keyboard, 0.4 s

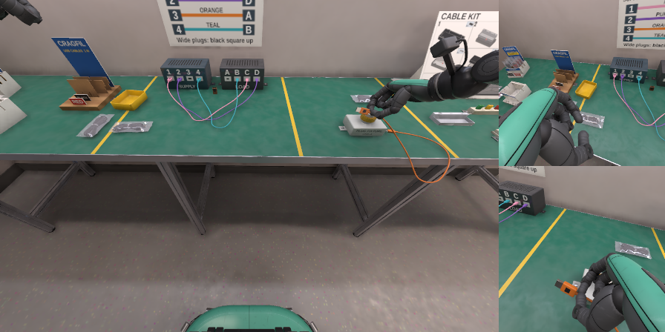R 343 288 441, -47 88 4, 10 1 99, 0, tips 18 39 107, 20 50 109, 7 45 63, -10 43 56, -22 42 51. L -329 68 355, 33 91 26, 63 -1 -78, 4, tips 17 -33 107, 18 -61 107, 6 -43 74, -10 -40 66, -22 -39 59. Base. Head 0 35. Camera 390, 0 76 65, 100 0 0

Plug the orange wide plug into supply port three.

B 4 11 0.0
